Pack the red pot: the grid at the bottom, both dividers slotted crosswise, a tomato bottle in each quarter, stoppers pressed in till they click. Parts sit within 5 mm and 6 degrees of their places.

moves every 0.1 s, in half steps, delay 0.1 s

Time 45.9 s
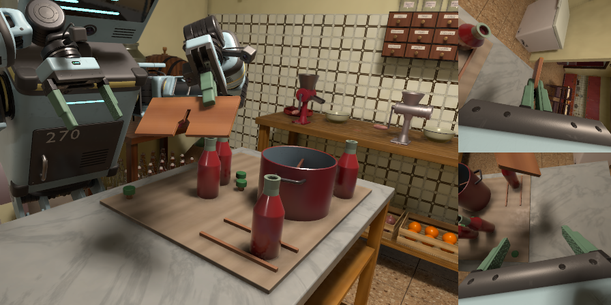C518 R439543414553581476459500409105e353519382 L494530395514553416470422445005e502535509

hold
hold
hold
hold
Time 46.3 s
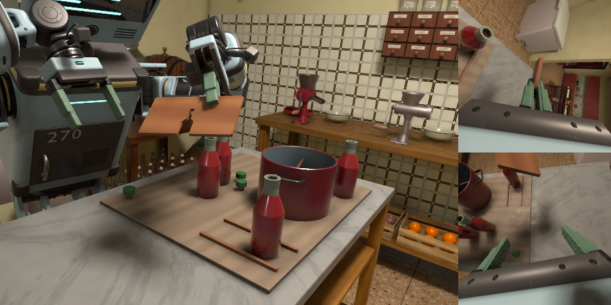C518 R440543415553581476459500409105e353519382 L495529396514553416470422446005e502535509

hold
L507502507504500500500
L518506517508500497500
L536512531514500496500
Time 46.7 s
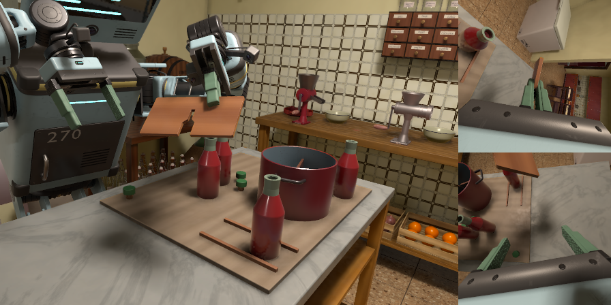C518 R440543415553581476459500409105e353519382 L496530397514555417470423444005e502535510

L552518545523500495500
L568520559529498493500
L575522566532498494500
L578524571533498493500
